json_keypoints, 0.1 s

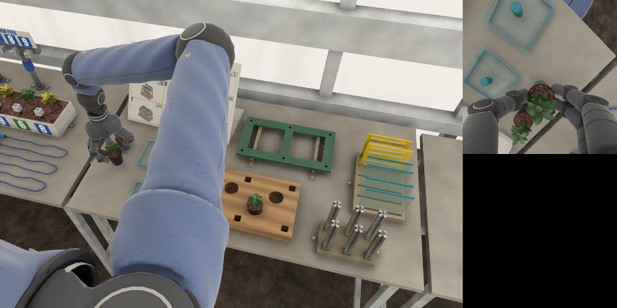R 690 268 90, 1 0 -100, -61 79 -1, 41, tips 0 -32 176, 15 30 178, -15 32 178. Base. Camera 31 -343 1111, 59 17 -79, 27 -96 -1
{"arm": {"points": [688.8, 267.7, 210.4, 708.4, 243.7, 90.6, 671.2, 291.5, 90.2], "thumb": [0.0, -32.2, 176.5], "index": [15.2, 30.4, 178.1], "middle": [-15.2, 31.6, 178.1]}, "base": [0.0, 0.0, 0.000]}

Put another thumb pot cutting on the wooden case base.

{"arm": {"points": [688.9, 216.9, 229.9, 703.4, 198.9, 109.9, 674.9, 235.2, 109.9], "thumb": [0.0, -23.5, 174.3], "index": [15.2, 24.4, 177.0], "middle": [-15.2, 24.9, 176.5]}, "base": [0.0, 0.1, 0.000]}
